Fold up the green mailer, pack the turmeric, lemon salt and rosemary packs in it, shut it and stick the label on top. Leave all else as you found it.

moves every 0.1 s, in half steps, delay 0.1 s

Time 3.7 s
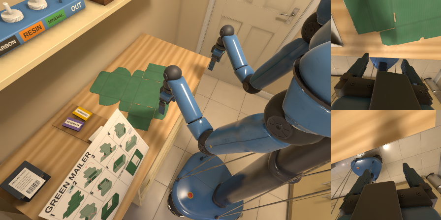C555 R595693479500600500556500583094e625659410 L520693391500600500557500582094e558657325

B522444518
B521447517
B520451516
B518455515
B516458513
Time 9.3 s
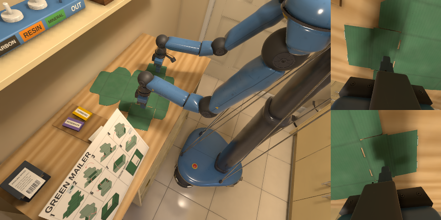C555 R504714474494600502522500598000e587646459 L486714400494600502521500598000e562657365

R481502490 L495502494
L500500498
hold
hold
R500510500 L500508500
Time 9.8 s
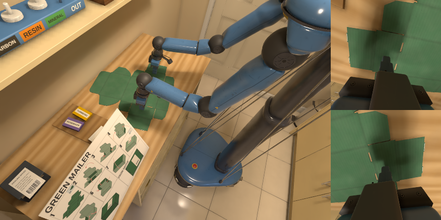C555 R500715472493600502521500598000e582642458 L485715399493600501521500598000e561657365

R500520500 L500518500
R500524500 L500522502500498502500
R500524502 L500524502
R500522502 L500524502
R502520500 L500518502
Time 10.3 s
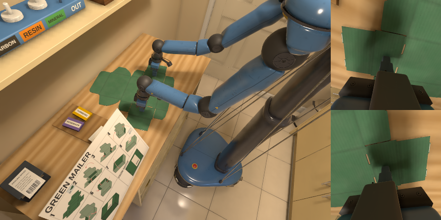C555 R500721473494600501521500598000e580641459 L485721399493600501520500598000e562657365

R506512501 L502510504500502500500
R513508505500502502500 L507508507500504500500
R525508509500506500500 L511508513500506500500
R536508516500508498500 L518508520500508498500
R548510521500510498500 L525508530502510498500
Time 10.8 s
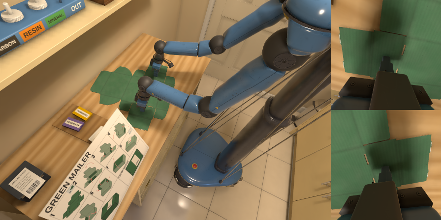C555 R503722473492600502523500597000e583643459 L485722400492600501523501597000e562657365

R557510524500510498500 L528508533502510500500
R565510527500512498500 L530508537500512500500
R567510529500514498500 L532508539500514498500
R569510527500514498500 L532508541500514498500
R567510527500514498500 L533508543500514500500
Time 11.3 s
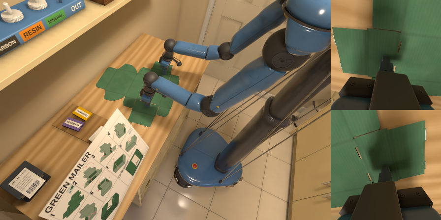C555 R518722480492600502534501594000e597652459 L492722409493600502534501594000e564657367

R565510525500514496500 L532508539502512500500
R561510522500512496500 L530508537502512498500
R552510519500510498500 L525508532500510498500
R544510517500508498500 L521508528500508498500
R532510513500506496500 L516508520502506500500
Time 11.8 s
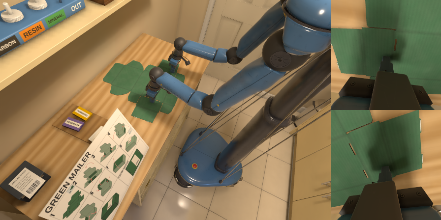C555 R532722485492600503544501590000e611657458 L499722418493600503544501590000e567658369

R523508508502504496500 L511504513502504500500
R515494504 L507490507
R505476506 L498474504
R484466520500498498500 L476466503498502498500
R470472535502496496500 L452472501496504498500
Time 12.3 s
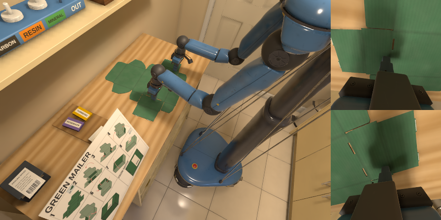C555 R535719488494600503546500589000e614658457 L500718421493600503546500589000e567658369

R457486549503496494500 L432488501494504499500
R446500558503494492500 L420500502492504499500
R444506562503494492500 L418506505492504497500
R448506558503494494500 L422506504492504497500
R461504546502494496500 L438502501494504501500
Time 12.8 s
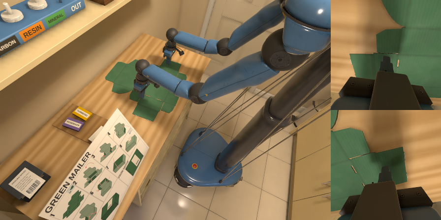C555 R522717502500600505541495591000e597650466 L480717421496600497550505587000e551650378

R473500531502496496500 L460500500496502500500
R488498515 L482500498
hold
hold
hold
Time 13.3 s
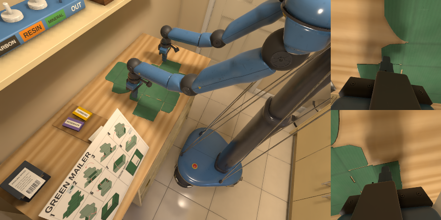C555 R517717508503600506539493592000e586642472 L472717421496600494551507586000e541643383

B501500501
B504496510
B509492525
B512489533
B511491528
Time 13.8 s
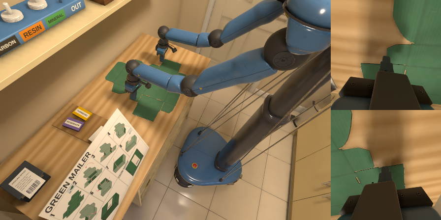C555 R510717505502600507534493594000e583643473 L470717416496600494547507588000e540643382

hold
L500498500
hold
hold
hold
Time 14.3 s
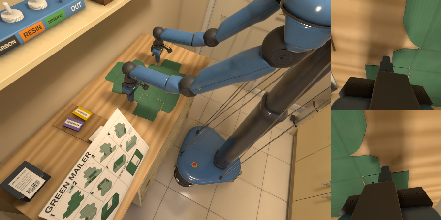C555 R505717504502600507531493595000e578643474 L468717414497600494544507590000e539643381

hold
hold
hold
hold
hold
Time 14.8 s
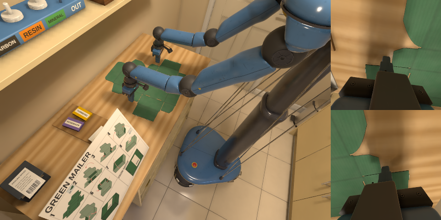C555 R505718504502600506531493595000e578643473 L468717414497600494544507590000e540643381

R496510502502496500500 L508512500498498500500
R486526506504494500500 L510528504498496502500
R488526502 L506528508498496502500
R492518498 L502520508
R496508492 L502508510
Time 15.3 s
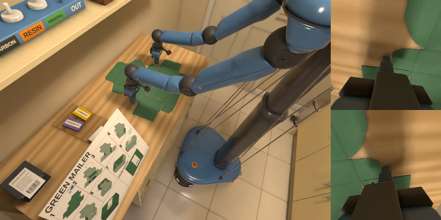C555 R503722504502600508529491595000e574640474 L469722414496600492541509591000e539642382

R496500488 L506502510502500502500
R498500490504498512500 L504500510506502512500
R498498492507498526500 L504498508510502522500
R500498490507496534500 L504498508517504530500
R500496490505496536500 L506496508521504532500
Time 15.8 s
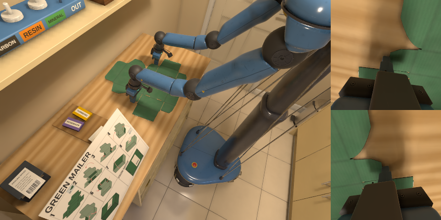C555 R502722503490599513529491595000e580645472 L469722416485599497541509591000e545646380

R498496490505498536500 L506496510521502530500
R496494490503502532500 L504494512521500526500
R496490488496510522500 L504490512516490514500
R496486486492518510500 L506486512512482504500
R496482484492514504500 L506480516510488500500
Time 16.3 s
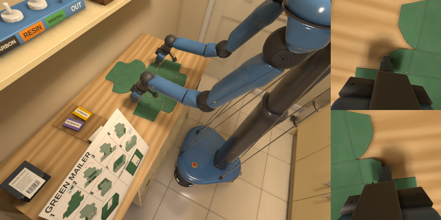C555 R503720503467593517534495594000e597654466 L470721416464593509536505593000e560655372

R494476482492504504500 L506476518508496498500
R491472474494498502500 L508470524506502498500
R489470470496496502500 L511468530504504498500
R487472464498494500500 L513472534502504498500
R485480462498494500500 L515478538502506498500
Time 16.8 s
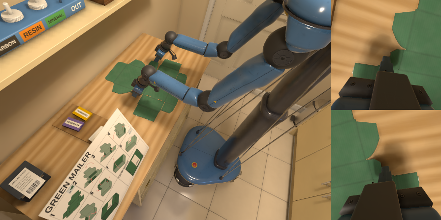C555 R501712498465592515539499592000e597655465 L472712421464593511532501595000e561656372

R483486460498496500500 L515484540502506498500
R483486462498496500500 L511486540502504500500
R485492464 L513494538500502500500
R489504466498500498500 L515506536500502498500
R489514464494500496500 L515514534502500492500
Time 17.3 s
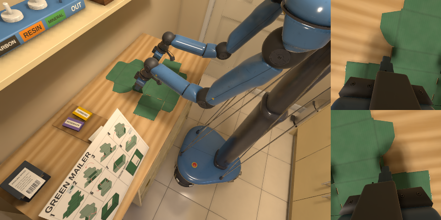C555 R497709488465593513535500594000e596654463 L476709431465593513535500594000e561655375

R487520462490500494500 L515518536506500490500
R487526468488500494500 L511524532506500488500
R489526474488500496500 L509528526504500488500
R492526482490498496500 L506526520504502490500
R494524486494498496500 L506524514502502494500
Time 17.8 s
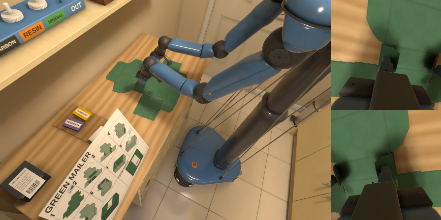C555 R494715479470595504535507593000e591652462 L479715439475595516535493593000e557652380

R496520490496500496500 L504522510500500494500
R500516492496500496500 L504516506
R502494500500500498500 L500494496500500498500
R506468512502500498500 L496468486
R513448528502500498500 L491448470496500500500
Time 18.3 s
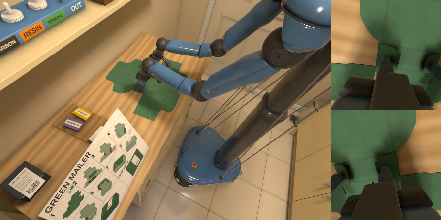C555 R493717478473596502535508593000e587651462 L479717440478596517535492593000e554651382

R523438540504500496500 L491438456492500500500
R541442553506500490500 L495442434488500498500
R559456557508498486500 L506456418486502494500
R583480538504496486500 L536480415488504490500
R604502514500496486500 L568504419492504488500
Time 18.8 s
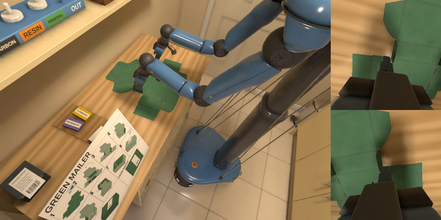C555 R504703491480598506534501594000e591652465 L479703424481598508536499593000e556653377

R616516500498496484500 L586516424494504488500
R616520494498496486500 L591520428494504488500
R606526490498496486500 L587524436492504488500
R596532490500496486500 L577530444490504490500
R582536490502496488500 L567536453490504492500
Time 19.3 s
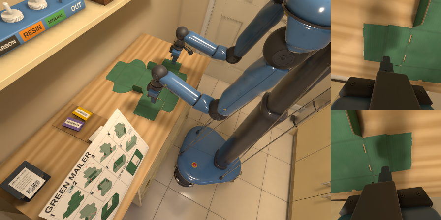C555 R534708490493600504531499595000e611659461 L503708405492600502540501592000e573660364

R570538489504498488500 L561540461488502492500
R556534489504498490500 L549534471490502494500
R540526491504498492500 L536526479492500496500
R522514496 L520514490496500498500
hold
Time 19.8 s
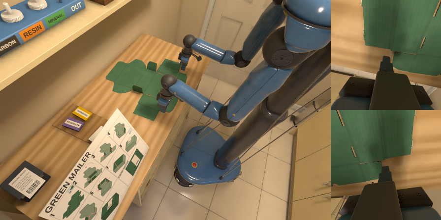C555 R550717487501600507528493596000e624661457 L516717396497600494541507591000e585662357

hold
L498500500
hold
hold
R504516504502500498500 L504516506498500502500
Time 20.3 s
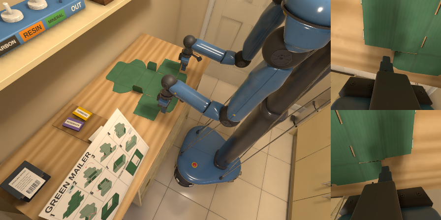C555 R550717487502600507528493596000e624661457 L516717396497600494542507591000e585662357

R506532506504502498500 L506532512496500502500
R502530502 L506528512
R498520496 L504518510
R496508492 L504508508
R496504488500498502500 L504504510502500502500
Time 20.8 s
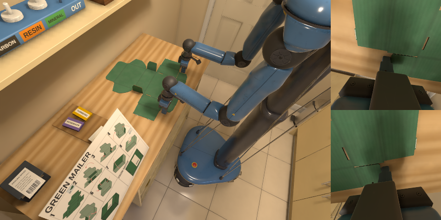C555 R551723488503600509529491595000e624661457 L517723398496600492541509591000e585661358

R496502488504498512500 L502502510506500512500
R498500492506498524500 L502500510512502522500
R498500492505498534500 L502500510517502528500
R498500492505496536500 L502498510521504532500
R498500490503498534500 L502498512521502530500
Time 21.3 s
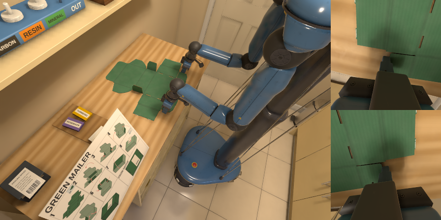C555 R550722487483598515529491595000e634662453 L518722399478598499540509591000e592662352

R498498490501502530500 L504498512520498524500
R496494490496510520500 L504494512518490514500
R496488488492518510500 L504486514514482502500
R494480484490512504500 L504478518510488498500
R492474482492504504500 L504474520508496498500
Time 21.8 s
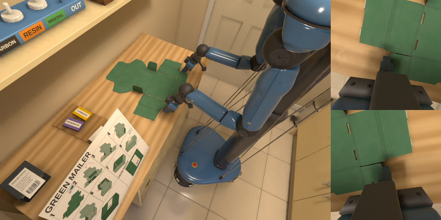C555 R550720486467593518540496592000e645660449 L518720400463593508530503595000e602660345

R490470476494498502500 L508470524506502498500
R487468470496496502500 L511468532
R485474464496496502500 L513472536504504498500
R485480462496496500500 L513478540504506498500
R483486460496494500500 L515486542502506498500
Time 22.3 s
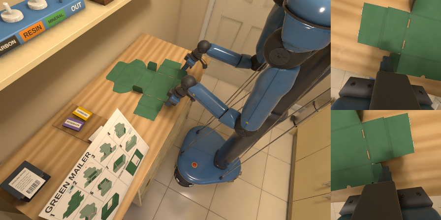C555 R548710480466593515538499592000e645660450 L521710406464593511532501595000e600660345

R481486462 L511486542502504500500
R483494462498498500500 L513494538502502500500
R487506464498498498500 L515506534500502496500
R487514464494500496500 L515514534502500492500
R487520464490500496500 L513520536506500490500
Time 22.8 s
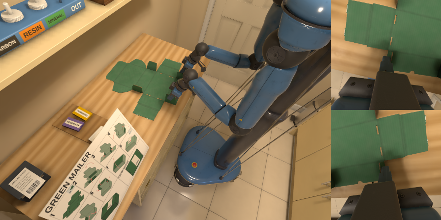C555 R544710471466593513535500594000e643661453 L524710416466593512535500594000e595661347

R487524468488498494500 L511524532506500488500
R490526476488500494500 L509526526506500488500
R494526482490500496500 L506526520504502492500
R496526486494500496500 L504526514502502494500
R498524488496500496500 L504524510500500494500
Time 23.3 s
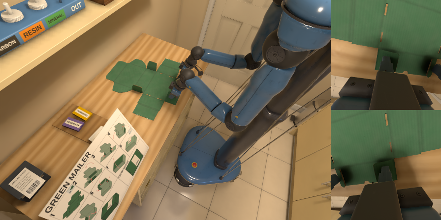C555 R541717462471596503535508593000e638661454 L527717424475595517535493593000e592662352

R498516492496498496500 L504516506500500494500
R500496500 L500496500
R502476510502500500500 L498476492498500500500
R508458518 L496458482498500502500
R512446524504500502500 L495446472498500504500
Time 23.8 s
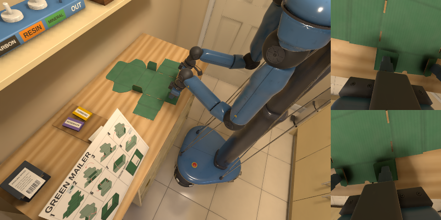C555 R541717462473596502535508593000e637661454 L527717424478596516535492593000e590662353

R523446528510500506500 L497446464496500512500
R531450529516500510500 L503450458496500518500
R529462525514502510500 L505462462496498516500
R522474518510502508500 L505474472496498514500
R512488510506500504500 L502488486
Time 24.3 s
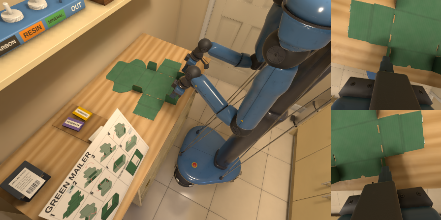C555 R548703470467594512535501594000e645660453 L527703414467593513535499594000e596661346

hold
hold
hold
hold
L506502500504500512540
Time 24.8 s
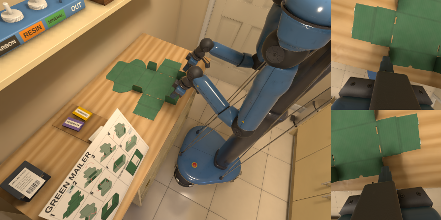C555 R548702471466593513535500594000e647660452 L527702413465593513535500594000e597661344

L512504500508500524540
L516504500513502532540
L514504502515502538539
L508510504515500536500
L500516508513502530500
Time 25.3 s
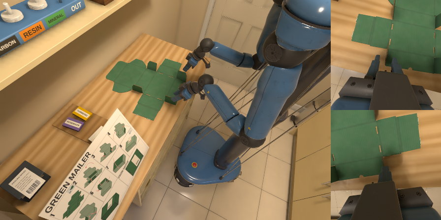C555 R549702470465593513535500594000e647660452 L530703413442579521535501594042e602658332

L488522512508502518500
L478528514
L474530515
L476528514
L478524512
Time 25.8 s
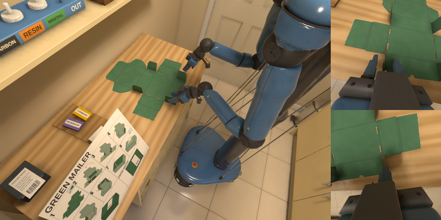C555 R549702471466593513535500594000e647660452 L525710417434571525536500593045e601658331

L482520510
L490512504
hold
hold
hold
hold
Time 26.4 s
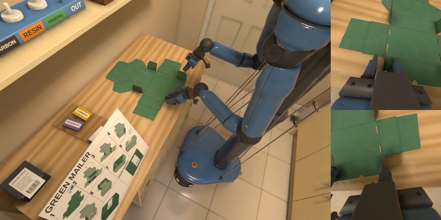C555 R549702470466593513535500594000e647660452 L522714418434571525536500593045e600659335

R500498500500500500540 L500498500500500500460
R500498500500500500540 L500500500500500500460
R500500500500500500540 L500500500500500500460
R500500500500500500540
R500500500500500500540 L500498500500500500465
R500500500500500500534
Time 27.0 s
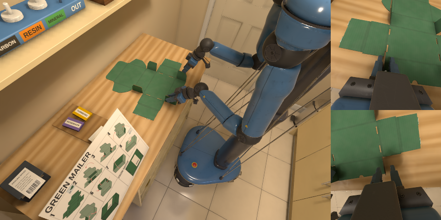C555 R549702470466593513535500594033e647660452 L522714418434571525536500593014e600659335

hold
hold
R500498498500498500500 L500500500498500498500
R496500492502486498500 L496500502494500488500
R490500484504472494500 L492498502489500474500
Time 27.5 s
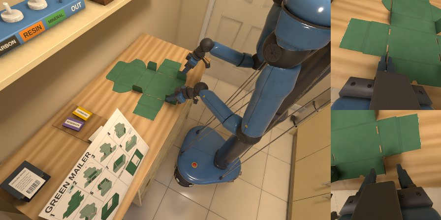C555 R548702470465593513533499594060e647660452 L522714418435572524536500593006e600659336

R486500480504462490500 L488500504487500464500
R486502476504456488500 L486502506485498458500
R484502476504454488500 L486504506483498456500
R484500476506454488500 L486504504481500456500
R484500476506454488500 L484506504481500454500
